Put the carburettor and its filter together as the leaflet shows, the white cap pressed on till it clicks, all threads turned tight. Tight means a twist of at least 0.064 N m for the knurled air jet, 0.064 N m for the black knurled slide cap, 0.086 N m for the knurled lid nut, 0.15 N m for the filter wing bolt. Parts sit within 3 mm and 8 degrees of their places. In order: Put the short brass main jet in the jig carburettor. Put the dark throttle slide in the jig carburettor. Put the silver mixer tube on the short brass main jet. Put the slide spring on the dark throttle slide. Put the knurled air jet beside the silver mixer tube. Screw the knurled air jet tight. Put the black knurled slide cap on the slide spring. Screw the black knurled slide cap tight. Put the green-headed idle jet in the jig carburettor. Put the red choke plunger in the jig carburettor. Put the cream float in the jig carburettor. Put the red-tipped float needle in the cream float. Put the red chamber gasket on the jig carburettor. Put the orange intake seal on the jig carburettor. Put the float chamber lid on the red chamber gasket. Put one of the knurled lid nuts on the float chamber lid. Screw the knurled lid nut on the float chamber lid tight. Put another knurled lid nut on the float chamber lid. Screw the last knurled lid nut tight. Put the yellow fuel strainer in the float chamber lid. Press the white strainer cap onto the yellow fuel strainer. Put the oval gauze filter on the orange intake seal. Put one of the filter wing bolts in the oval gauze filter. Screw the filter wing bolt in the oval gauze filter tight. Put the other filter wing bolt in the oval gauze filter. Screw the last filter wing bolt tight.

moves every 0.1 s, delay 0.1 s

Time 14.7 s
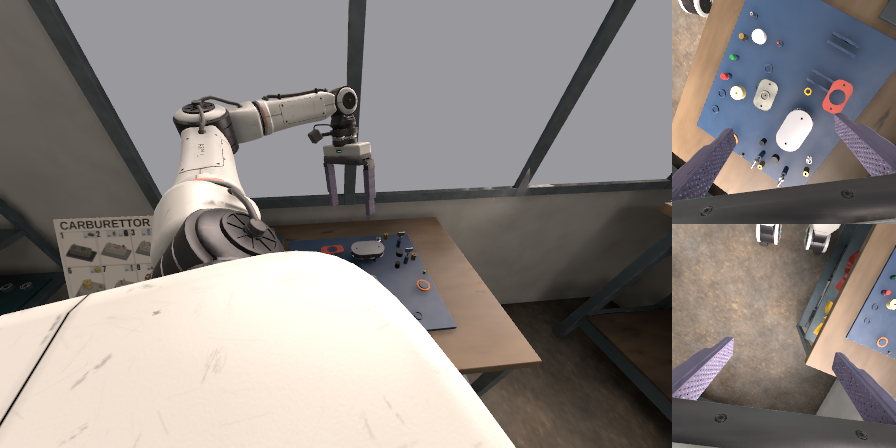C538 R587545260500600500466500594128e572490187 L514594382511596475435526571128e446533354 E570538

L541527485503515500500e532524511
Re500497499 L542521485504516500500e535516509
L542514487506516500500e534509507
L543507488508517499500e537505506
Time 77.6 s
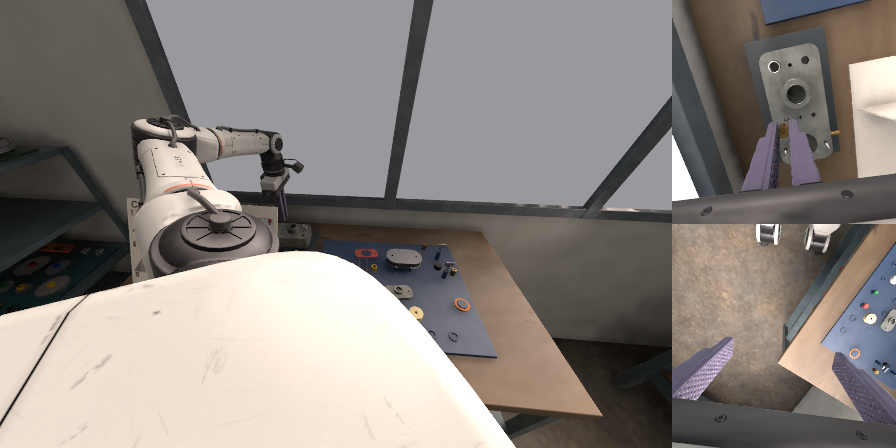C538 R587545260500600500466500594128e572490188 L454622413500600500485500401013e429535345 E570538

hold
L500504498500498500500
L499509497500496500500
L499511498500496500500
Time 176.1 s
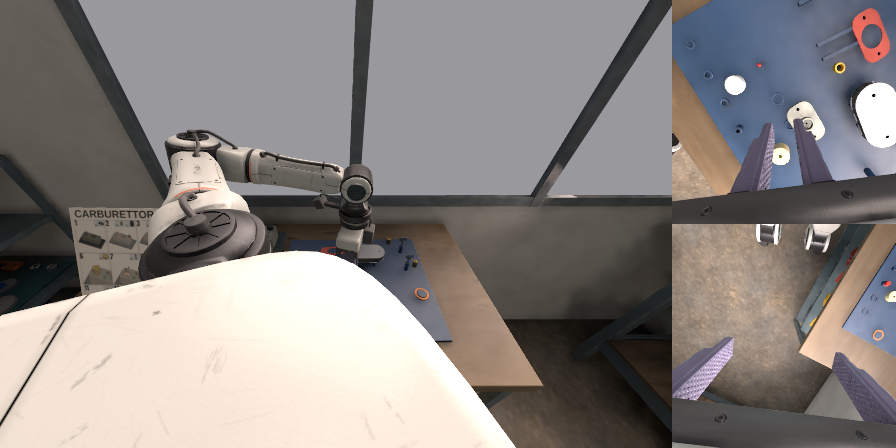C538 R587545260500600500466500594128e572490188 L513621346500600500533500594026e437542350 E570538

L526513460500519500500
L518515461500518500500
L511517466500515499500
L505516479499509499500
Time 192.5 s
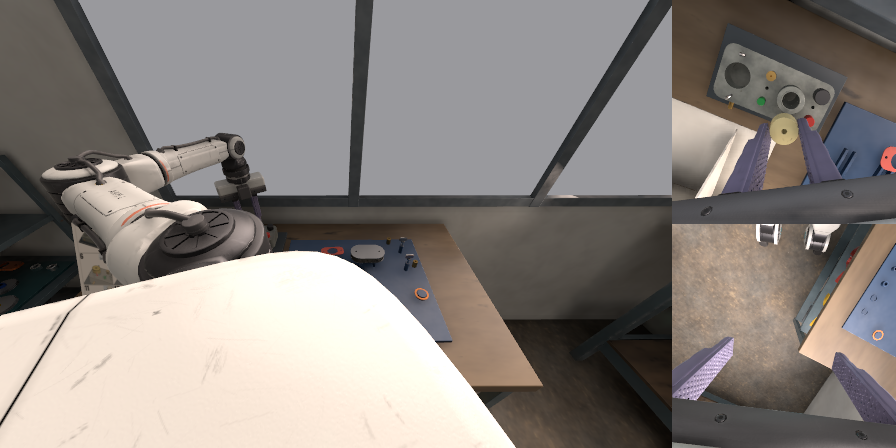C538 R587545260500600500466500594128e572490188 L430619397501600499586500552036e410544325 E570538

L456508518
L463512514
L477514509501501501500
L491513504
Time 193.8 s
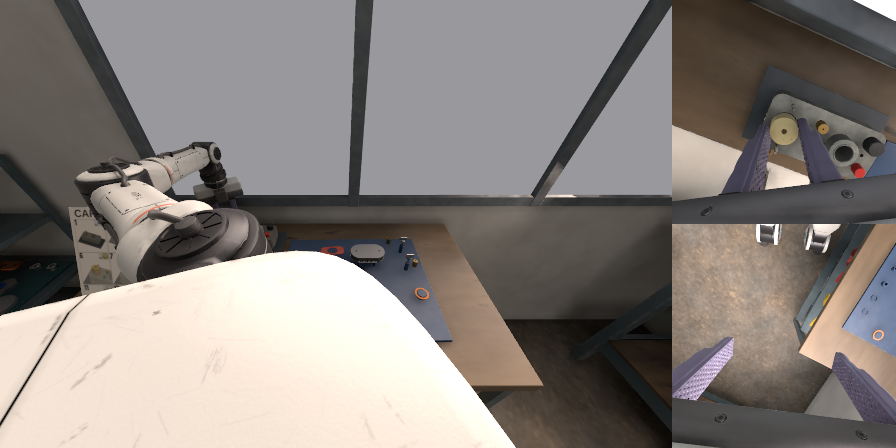C538 R587545260500600500466500594128e572490188 L411627404500600500586500551036e414548330 E570538

L500506500
L500508500
L500506500
L500504500
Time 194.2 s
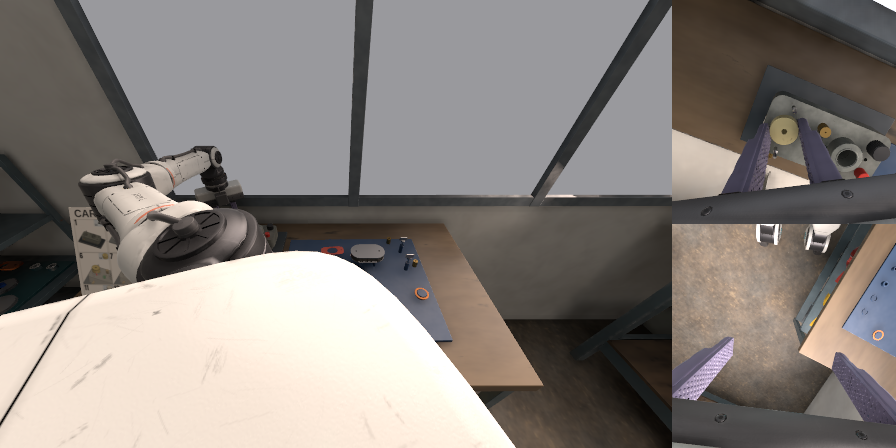C538 R587545260500600500466500594128e572490188 L411630404500600500586500551036e414549330 E570538

hold
L501501500
hold
L500500500
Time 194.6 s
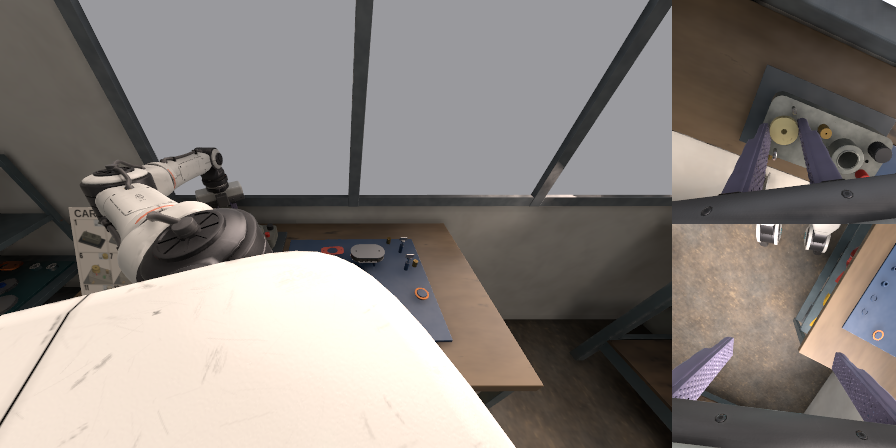C538 R587545260500600500466500594128e572490188 L411631404500600500586500551036e414550330 E570538

L500500500500500500507
hold
hold
hold
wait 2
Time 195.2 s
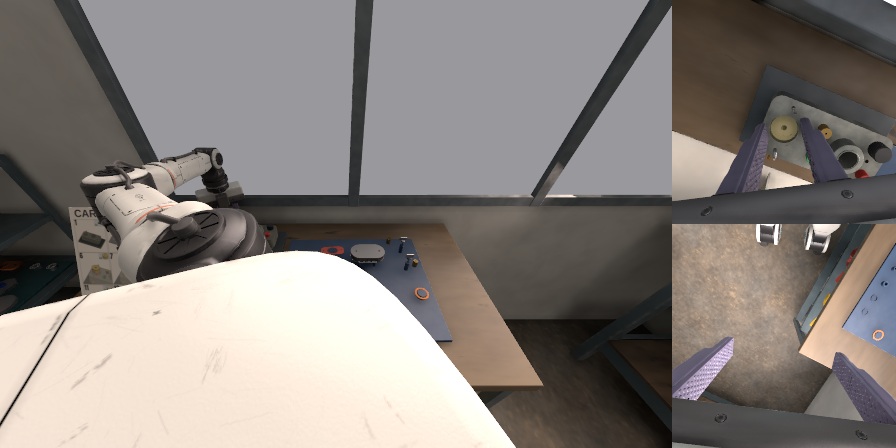C538 R587545260500600500466500594128e572490188 L411631404500600500586500551043e414550330 E570538

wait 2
L500494500
L503487500500500500473
L512480497
L523475495
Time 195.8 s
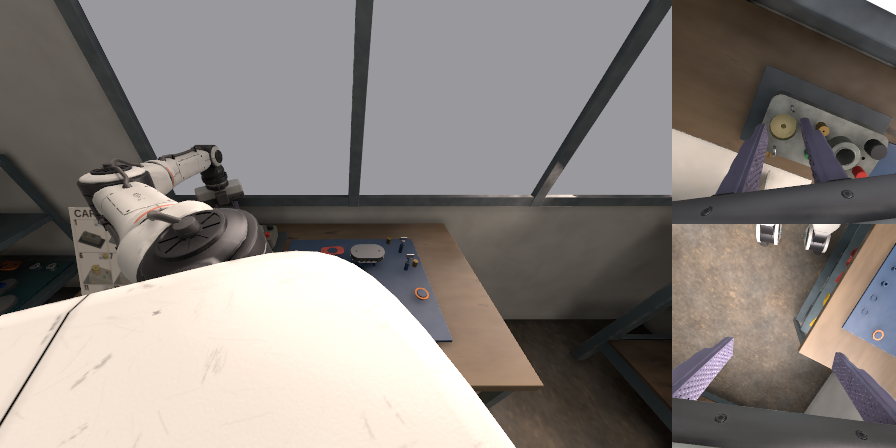C538 R587545260500600500466500594128e572490188 L412628404500600500586500551043e414548330 E570538

L534476493
L542481490
L546486486499500500500
L547489484
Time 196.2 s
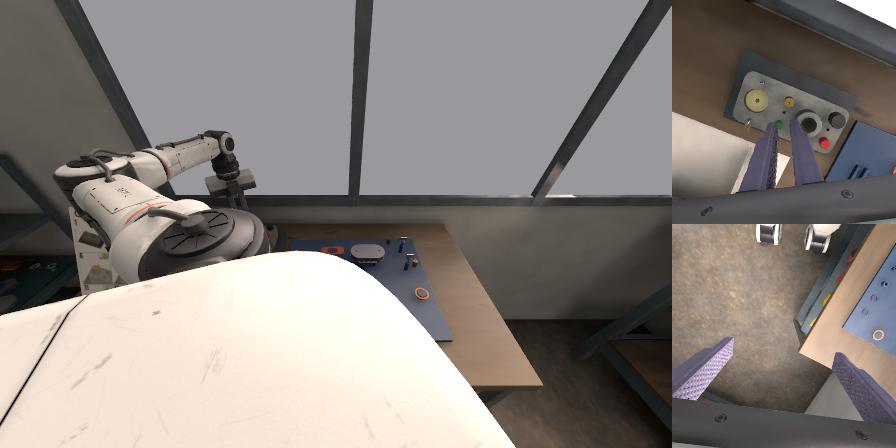C538 R587545260500600500466500594128e572490188 L426618401500600501586500551016e412544327 E570538

L546492481e499501498
L545495479
L545497476
L543499473
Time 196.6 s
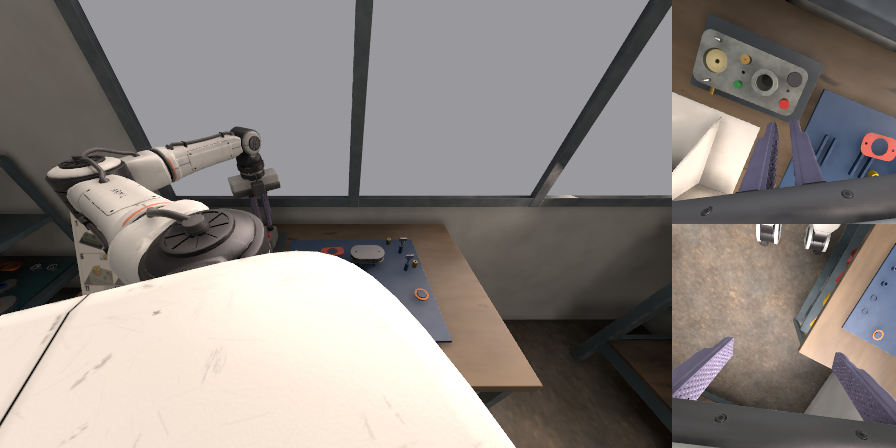C538 R587545260500600500466500594128e572490188 L446615393499600501586500551016e411544326 E570538

L541501471
L540502469e502502503
L537504466e501503502
L535506464e501502502
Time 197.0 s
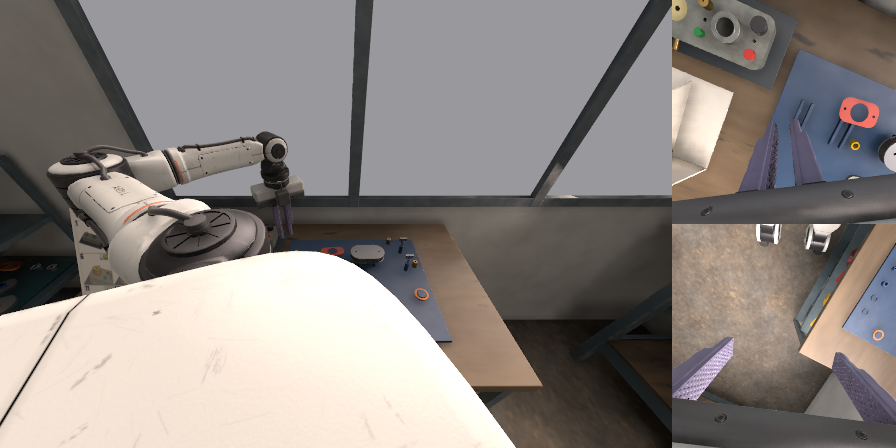C538 R587545260500600500466500594128e572490188 L465614380499600501586500551016e412543327 E570538

L533509463e504502505
L531511462e504501506
L528515461e505501507
L524519461e507500509
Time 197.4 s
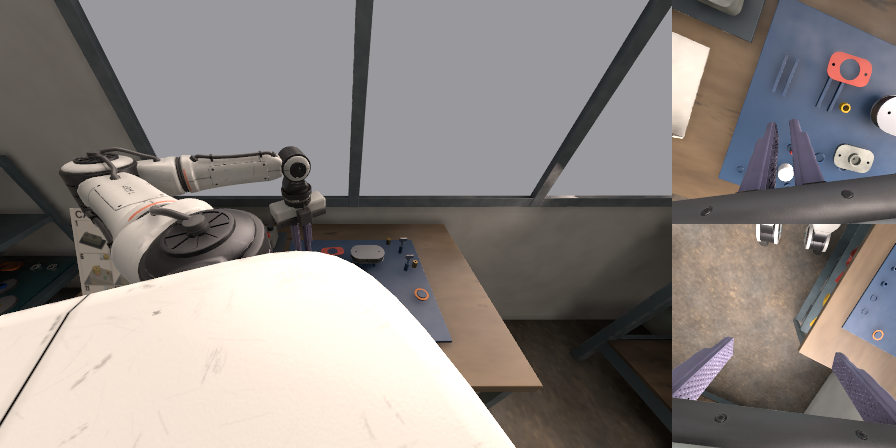C538 R587545260500600500466500594128e572490188 L480618363500600501586500551016e413544329 E570538

L519524468e508500510
L513527476e508501510
L507522487
L502515496
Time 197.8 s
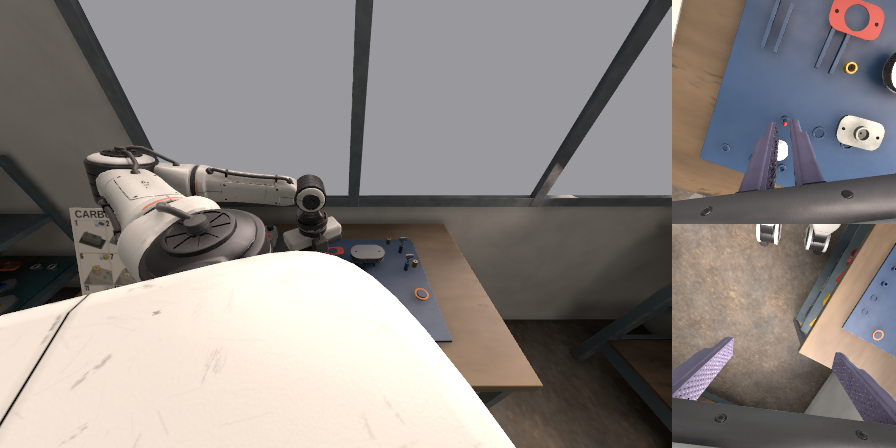C538 R587545260500600500466500594128e572490188 L488629349500600500586500551016e417544334 E570538

L500507500
L500502500
hold
L500500500
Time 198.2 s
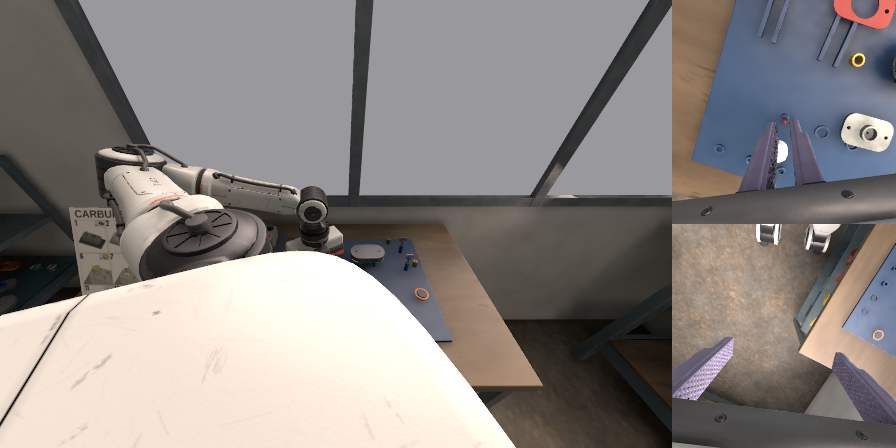C538 R587545260500600500466500594128e572490188 L489633347500600500586500551016e418543335 E570538

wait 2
L500506500
L500512500
L501516500
L501516500
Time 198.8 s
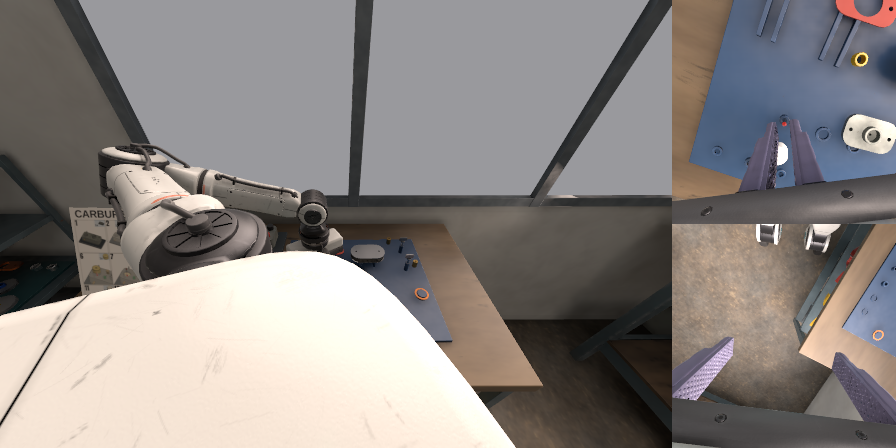C538 R587545260500600500466500594128e572490188 L489635348500600500586500551016e419543336 E570538

L500513500e503503503
L500508500
L500504500
hold
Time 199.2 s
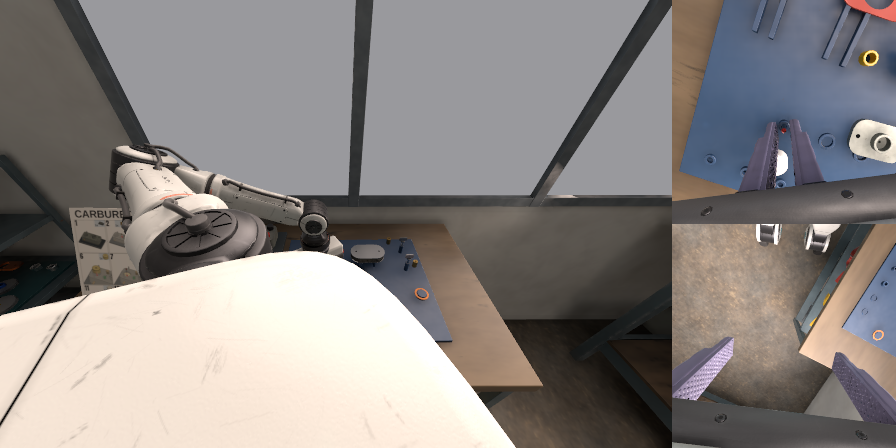C538 R587545260500600500466500594128e572490188 L489641347500600500586500551016e421544338 E570538

hold
L500500500500500500497
hold
hold
L500500500500500500497
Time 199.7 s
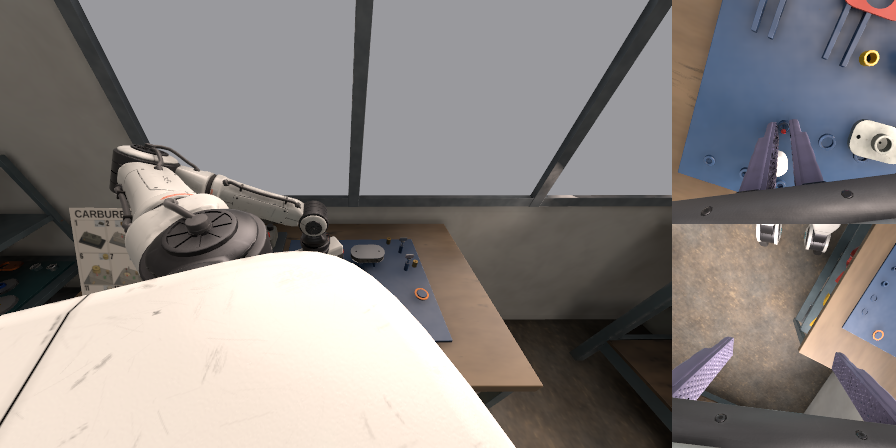C538 R587545260500600500466500594128e572490188 L489641348500600500586500551013e421544338 E570538

hold
L500500500500500500497
hold
hold
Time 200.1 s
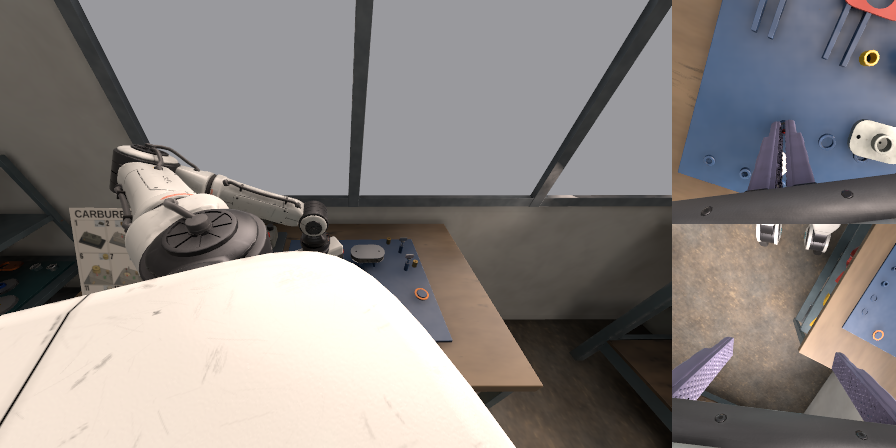C538 R587545260500600500466500594128e572490188 L489641347500600500586500551005e421544338 E570538

hold
hold
L500493500
L499485503
L493479513
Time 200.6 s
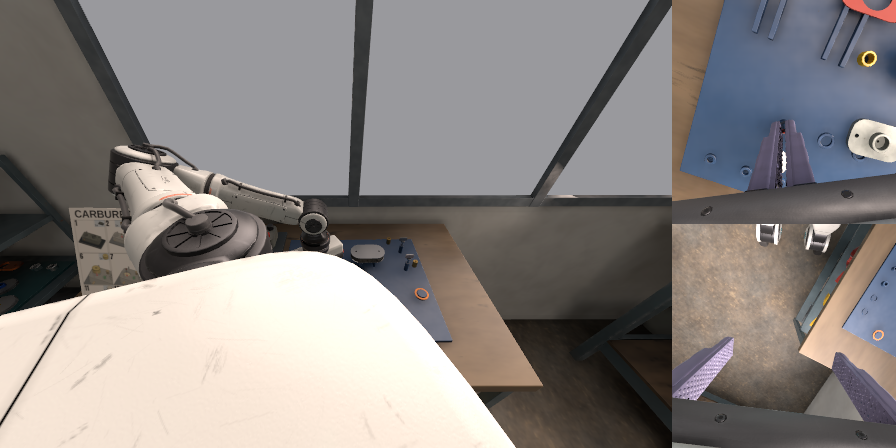C538 R587545260500600500466500594128e572490188 L489639348500600500586500551006e420544338 E570538

L486475524e486500485
L479476534500499500500e486501484
L474480540e489499487
L470484541e492498490
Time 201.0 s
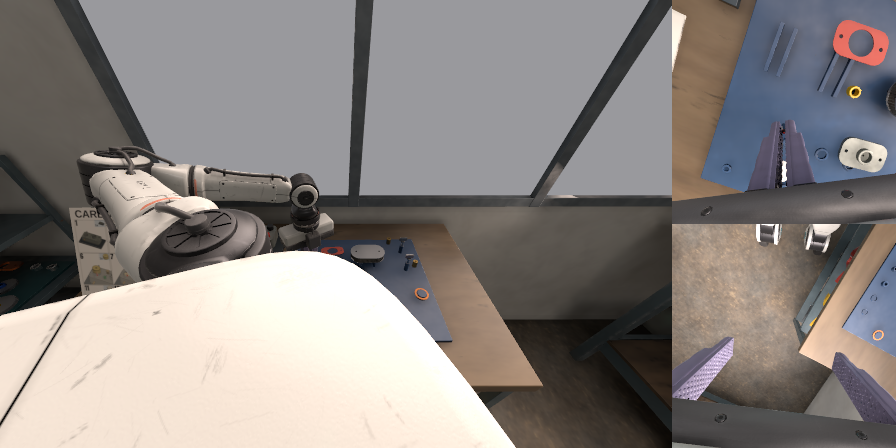C538 R587545260500600500466500594128e572490188 L482629360500600500586500551006e415543332 E570538

L468486541500499500500e494500492
L465488539e496501494
L463490538501499501500e497499496
L460492535e497498496
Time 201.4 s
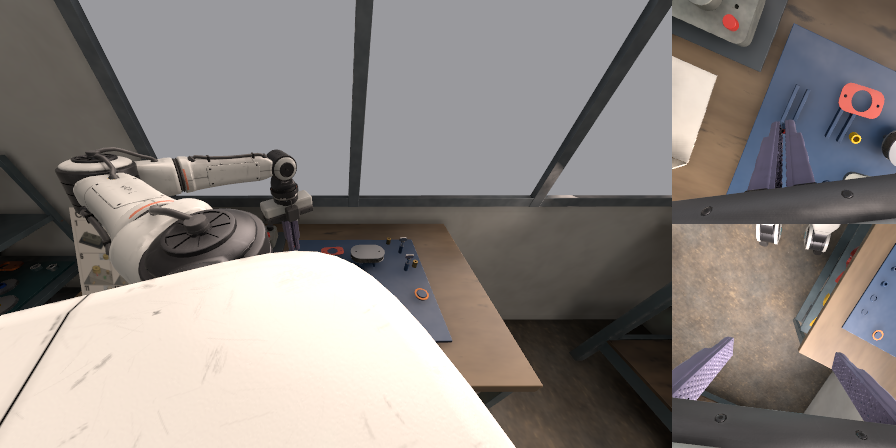C538 R587545260500600500466500594128e572490188 L467623378501600499585500552006e412544328 E570538

L458493532e498500497
L455494530501499500500
L453495527
L452497524500499501500
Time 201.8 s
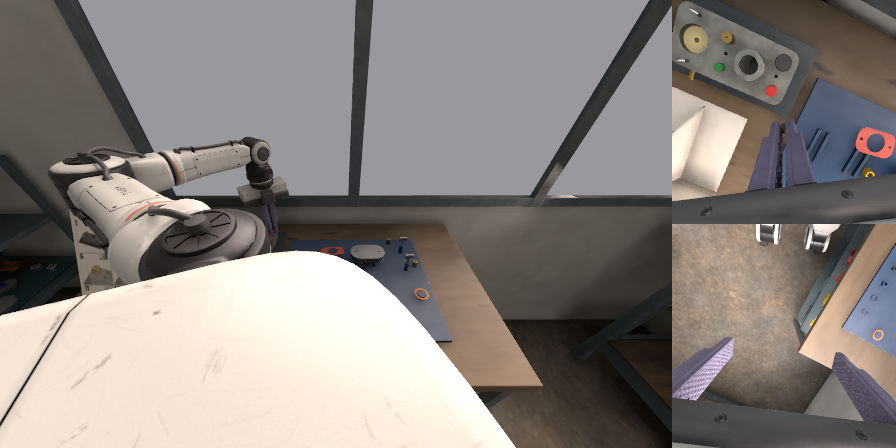C538 R587545260500600500466500594128e572490188 L448620392501600500584499554006e411543327 E570538

L451499521
L450501518
L449504515501499501500
L453510512
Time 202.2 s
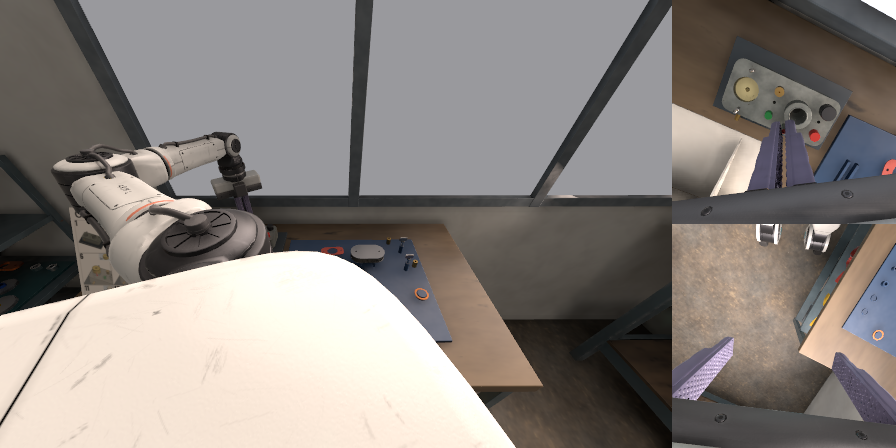C538 R587545260500600500466500594128e572490188 L425620401501600499584500554006e412543328 E570538

L461515509
L477516505
L491514502
L498508501
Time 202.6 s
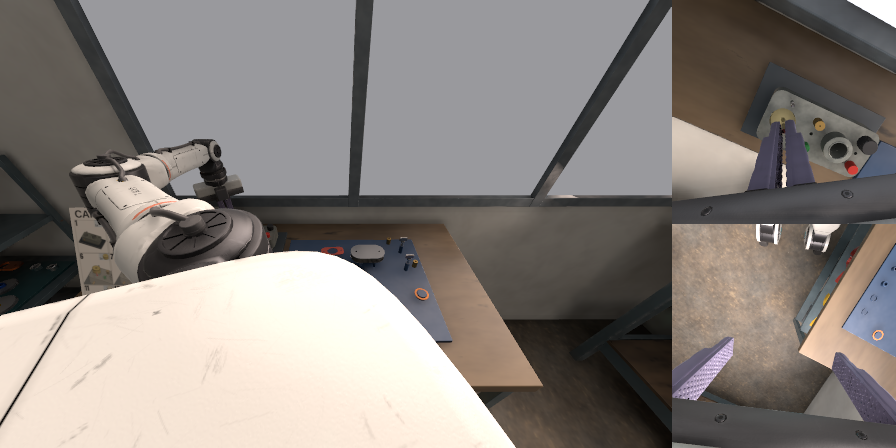C538 R587545260500600500466500594128e572490187 L411626404500600499584500555006e414546330 E570538

hold
hold
hold
L500503500
L500505500
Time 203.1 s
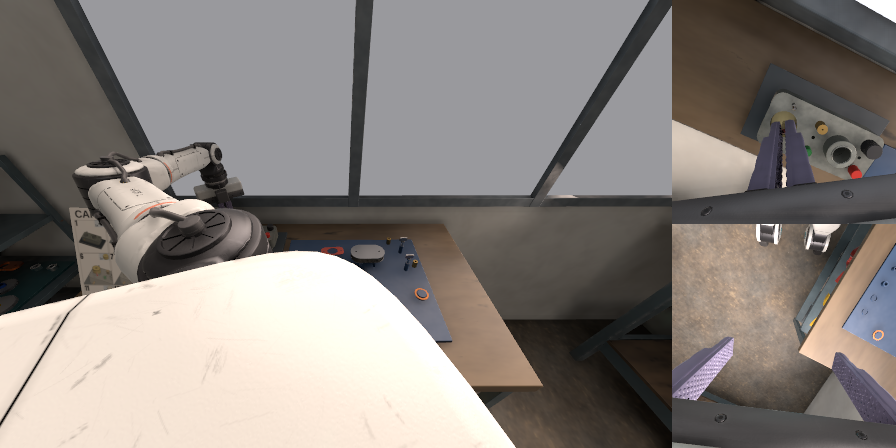C538 R587545260500600500466500594128e572490188 L411627404500600500584500555006e414546330 E570538

L501505500
L501505500
L500504500
L500504500
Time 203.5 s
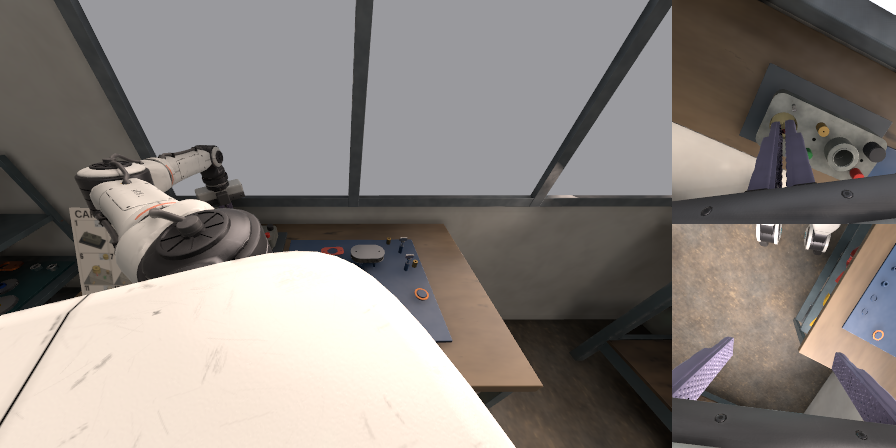C538 R587545260500600500466500594128e572490188 L411629404500600500584500555006e414547330 E570538

L500504500
L500503500
L500502500
hold
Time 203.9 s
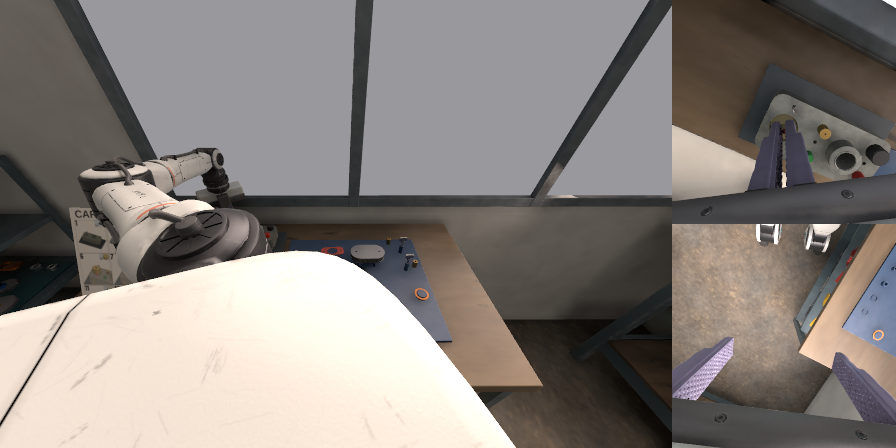C538 R587545260500600500466500594128e572490188 L411631404500600500584500555006e414548331 E570538

hold
hold
L500500500500500500509
hold
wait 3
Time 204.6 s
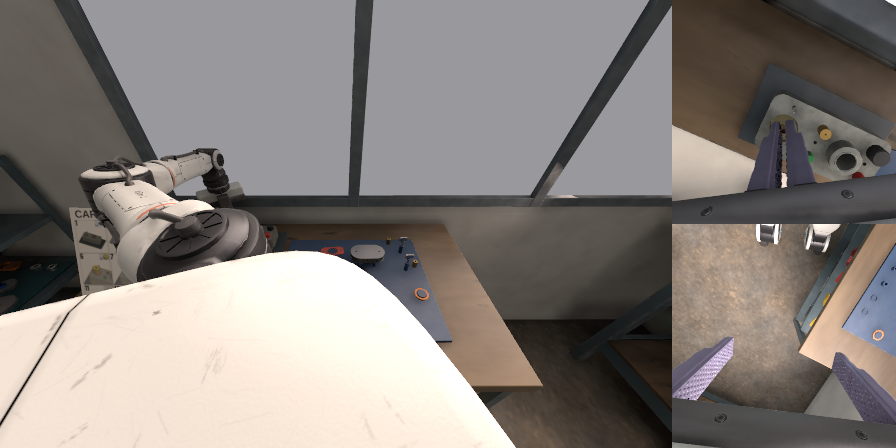C538 R587545260500600500466500594128e572490188 L411631404500600500584500555015e414548331 E570538

hold
hold
hold
L501494500
L503487500
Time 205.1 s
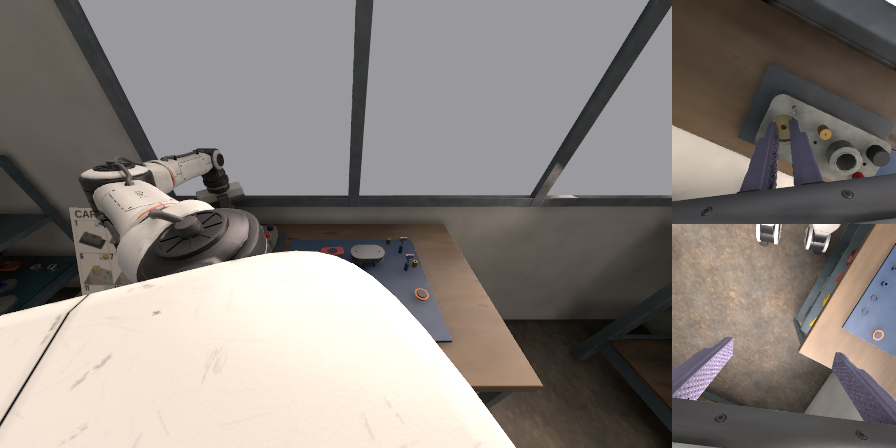C538 R587545260500600500466500594128e572490188 L411631404500600500584500555015e414548331 E570538

L511480499500502500500
L523475497500505499540
L535477495500506500540
L543483495500507500540e499497499
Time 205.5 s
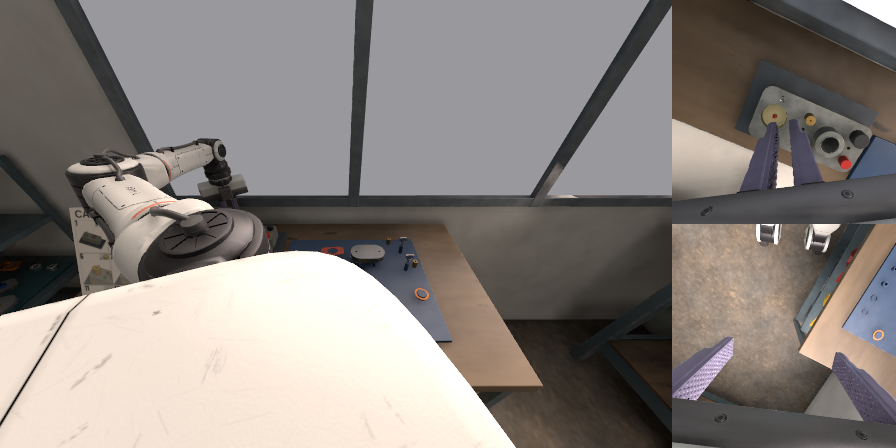C538 R587545260500600500466500594128e572490188 L417623404500600500586500552015e413544329 E570538

L548489495499507500540e502498502
L550493495500507499540e505497508
L550496494499507499535e507499509
L550498494500507500500e510500513
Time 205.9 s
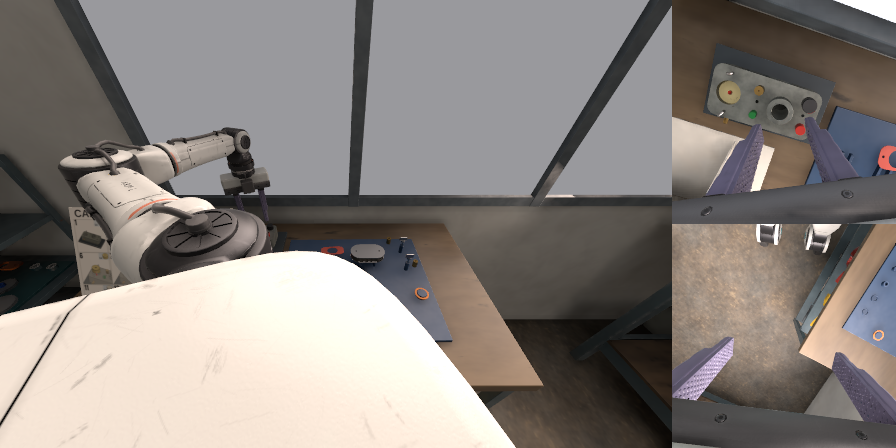C538 R587545260500600500466500594128e572490188 L437617401500600500591500542055e413542330 E570538

L550502494500507500500
L550504494500507499500
L550506495500507499500
L549508495499507500500
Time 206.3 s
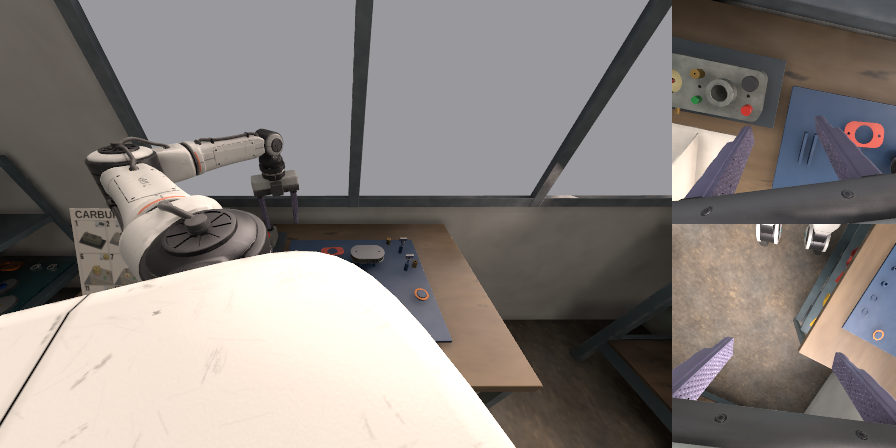C538 R587545260500600500466500594128e572490188 L460618398500600500595500532090e418542336 E570538

L548511494499507500500
L548513494500508499500e522504518
L546517495500508499500
L544521496500507499500
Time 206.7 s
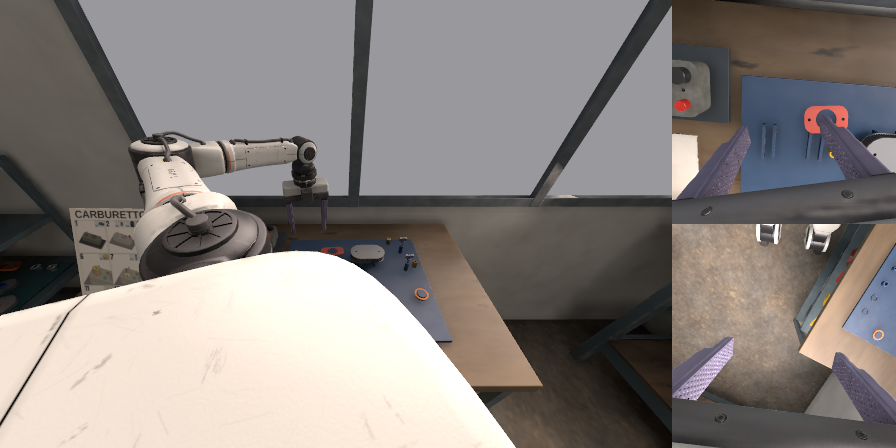C538 R587545260500600500466500594128e572490188 L481622395499600500598501521090e428542345 E570538

L535527496500506500500
L524529497501505500500
L512523499
L504514500500501499500
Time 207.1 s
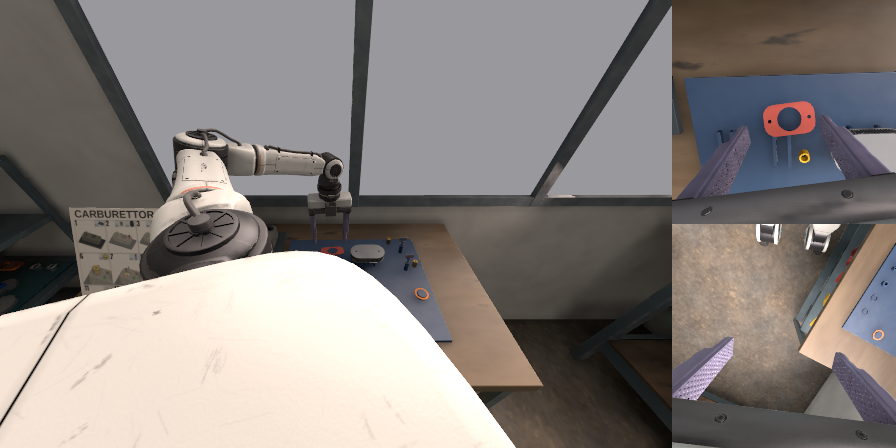C538 R587545260500600500466500594128e572490188 L497633394499600500599501511090e440542352 E570538

L500507500
L500502500
hold
L500500500
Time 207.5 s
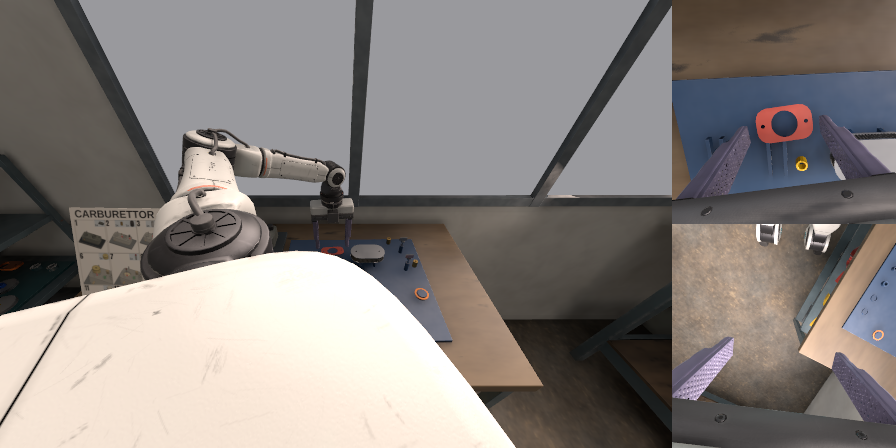C538 R587545260500600500466500594128e572490188 L498637393500600500599500510090e442542353 E570538

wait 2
L500505500
L500510499
L500513499
L500514500
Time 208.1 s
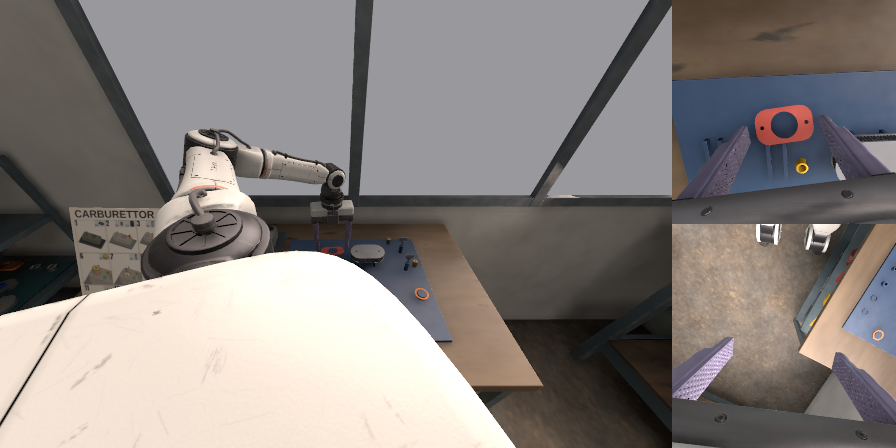C538 R587545260500600500466500594128e572490188 L498640393500600500599500510090e442542353 E570538

L500512500
L501507500
L500503500
hold
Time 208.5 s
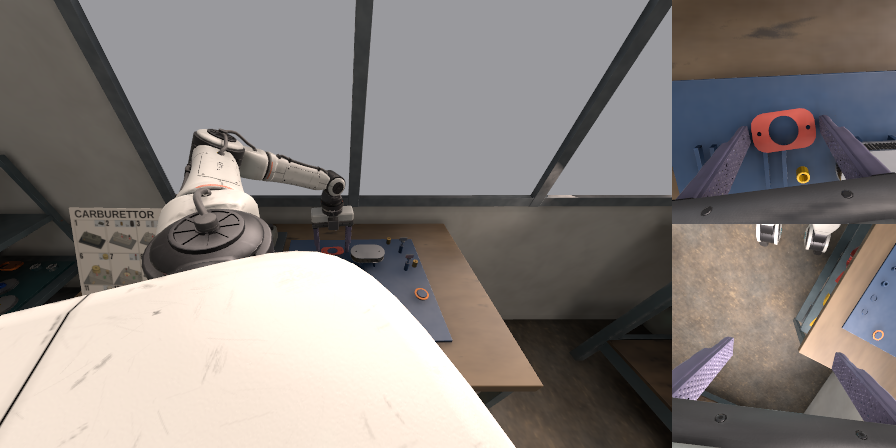C538 R587545260500600500466500594128e572490188 L499645393500600500599500510090e445542354 E570538

hold
L500500500500500500497
hold
hold
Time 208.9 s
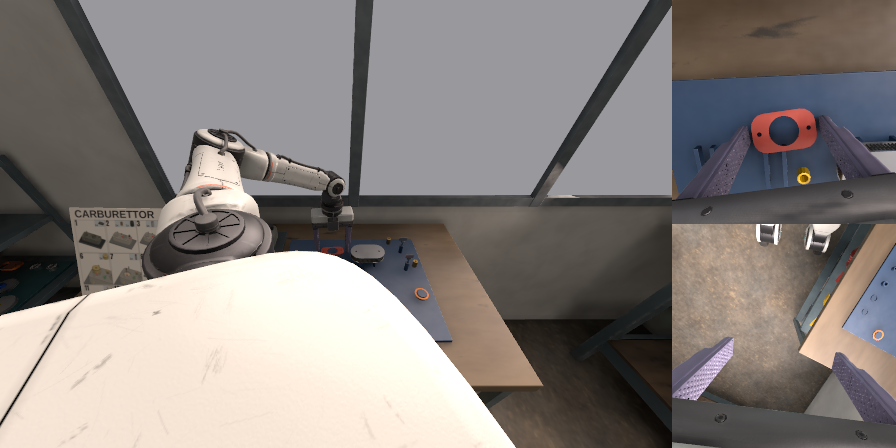C538 R587545260500600500466500594128e572490188 L498645393500600500599500510090e445542354 E570538

L500500500500500500497
hold
L500500500500500500497
hold
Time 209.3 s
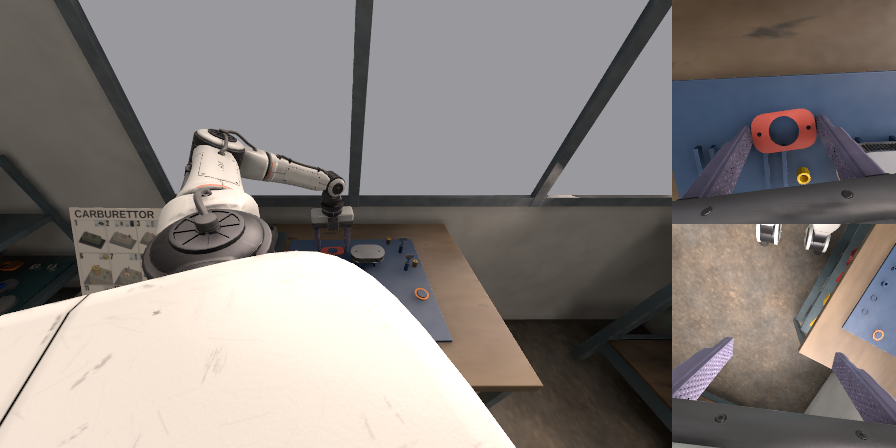C538 R587545260500600500466500594128e572490188 L498645393500600500599500510081e445542354 E570538

L500500500500500500497
hold
L500500500500500500497
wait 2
L499494500500499500500
L496486500500497500500
L486478502500491501500
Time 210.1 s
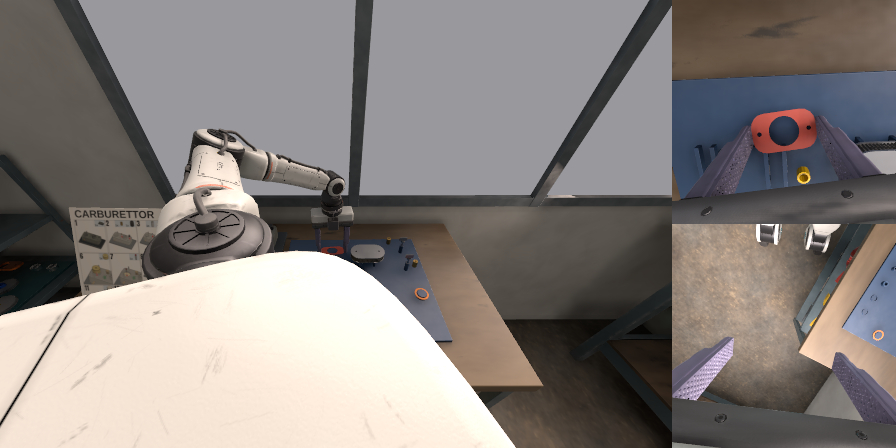C538 R587545260500600500466500594128e572490188 L498644393500600500599500511080e444542354 E570538

L474473503500484503500e477500487
L463474504501479503500e472502484
L455477505501477503500
L450481506501476504500
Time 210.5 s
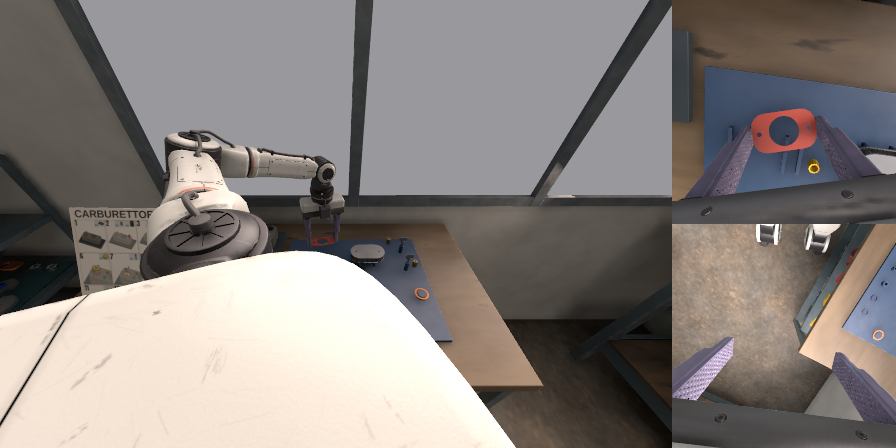C538 R587545260500600500466500594128e572490188 L487633395497600501594503533080e434542349 E570538

L449485506501476504500
L449488506502476504500
L448489506502476504500e481498484
L448490507503476504500e484500484
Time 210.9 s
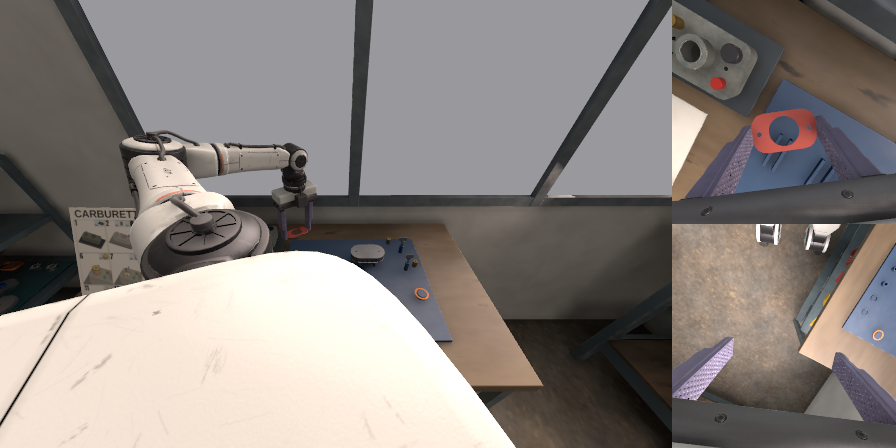C538 R587545260500600500466500594128e572490188 L465626397492600501576506565080e424540341 E570538

L449492507503476504500e486499486
L448493506503476504500e488498486
L447494506504477504500
L447496506504477504500
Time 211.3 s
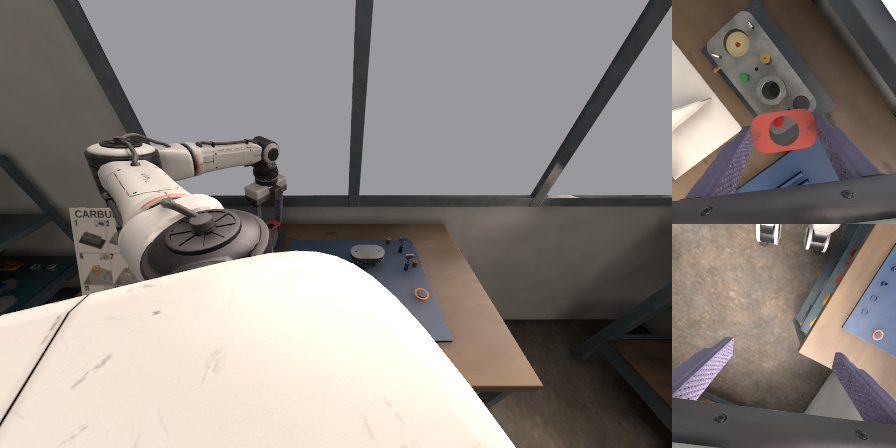C538 R587545260500600500466500594128e572490188 L442622400486599501546506589080e417540334 E570538

L448498507504478503500
L452501506504479503500
L458504505504482503500
L473507503503488502500
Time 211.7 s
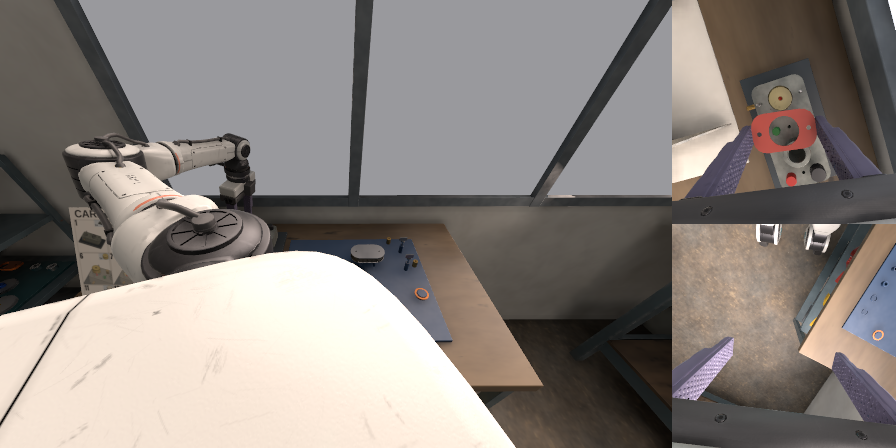C538 R587545260500600500466500594128e572490188 L419621403481598501513501599080e414539331 E570538

L487509501502494502500
L496507501
hold
hold
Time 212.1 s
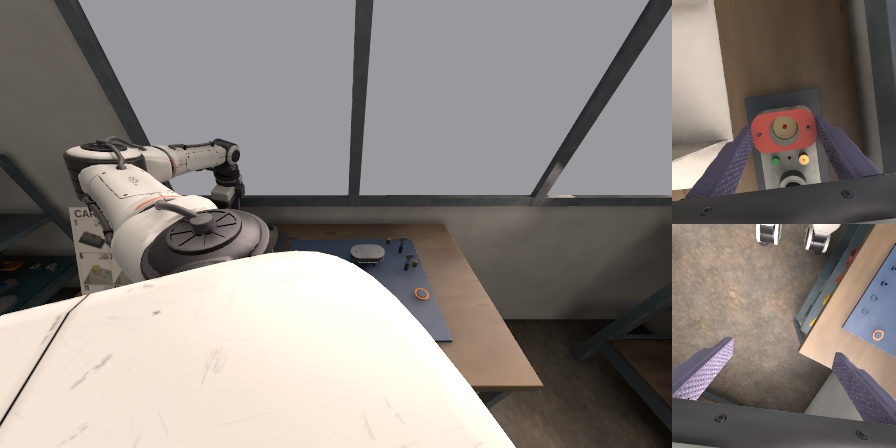C538 R587545260500600500466500594128e572490188 L411624404479598502500498600080e414540331 E570538

hold
L500503500
L500506501501500499500
L500506501
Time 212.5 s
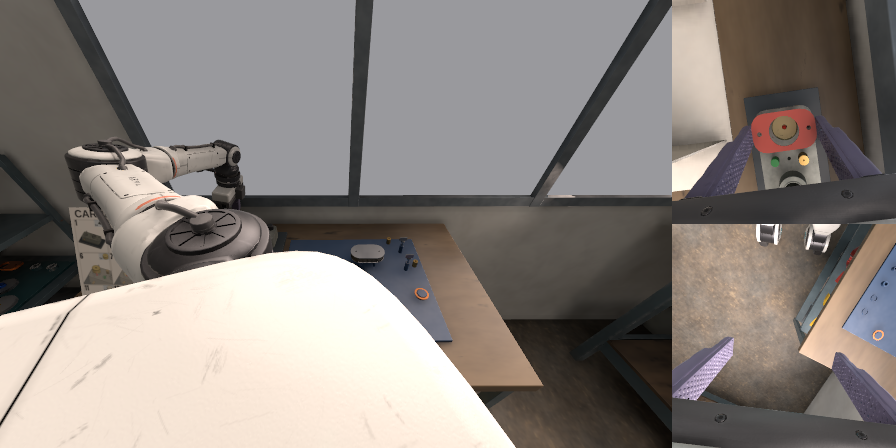C538 R587545260500600500466500594128e572490188 L411625404479598502501498600080e414541331 E570538

L499505500501500500500
L500507500
L500509500
L500508500
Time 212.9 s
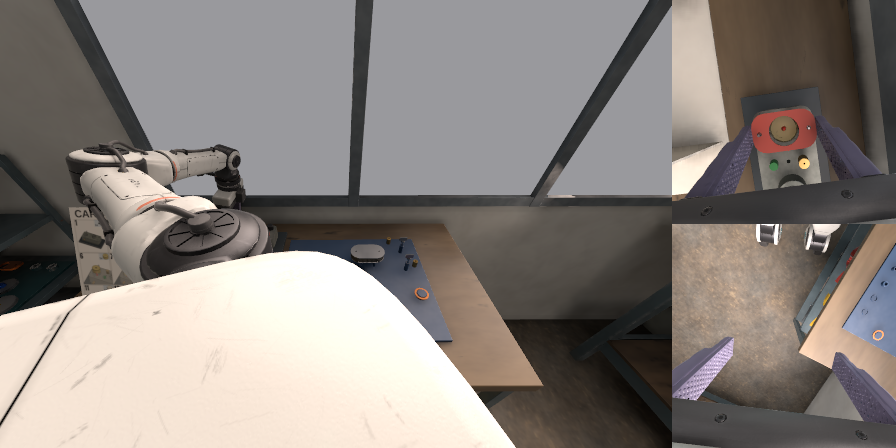C538 R587545260500600500466500594128e572490188 L411628404479598503501497600080e414542331 E570538

L501506500e500505499
hold
hold
L500500500500500500506
